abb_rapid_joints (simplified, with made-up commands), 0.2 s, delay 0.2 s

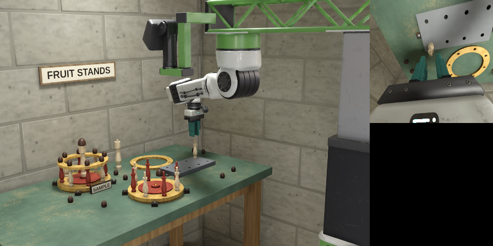R joints 11 77 80 40 -74 -87 -51, 864 -379 146, 0 0 -100, 0 100 0, 25. Torso joints 526. Base. Camera -462 1088 625, 67 -71 -21, -73 -69 -1
MoveAbsJ [11.4,77.2,80.1,39.9,-74.4,-86.6,-50.6], v10, fine, tool0;
g_MoveTo 25.1;
Set_torso [526.4];
Set_base [0.0,0.0,0.0];

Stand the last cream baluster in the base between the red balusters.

MoveAbsJ [11.4,76.9,80.1,40.0,-74.2,-86.2,-50.6], v10, fine, tool0;
